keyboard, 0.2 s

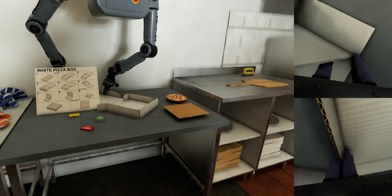R -340 441 1446, -38 91 13, -44 -5 -90, 8. L -637 429 1197, -9 93 -35, -59 23 77, 39. Base. Camera 461, 1 31 95, 100 -2 0

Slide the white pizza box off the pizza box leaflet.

R> x8 L> a1 s1
